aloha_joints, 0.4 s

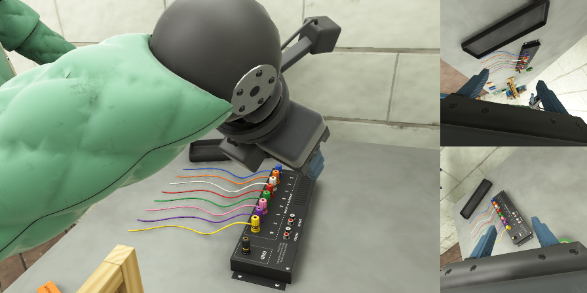R joints -30 70 42 120 -78 67 -14, 592 -555 1020, 49 52 -70, 55 -81 -22, 68. L joints 38 13 -28 111 78 -98 103, 680 -63 986, -14 -75 -64, 67 -55 50, 92. Torso joints 640. Camera 432 -906 1225, 21 87 -45, 96 -26 -6
[0.665, 0.231, -0.487, 1.938, 1.364, -1.706, 1.796, 0.84, -0.529, 1.220, 0.727, 2.092, -1.359, 1.170, -0.247, 0.62, 0.640]

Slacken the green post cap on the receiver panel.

[0.752, 0.253, -0.647, 1.964, 1.262, -1.735, 1.676, 0.78, -0.372, 1.402, 0.439, 2.079, -1.380, 1.197, -0.102, 0.50, 0.641]
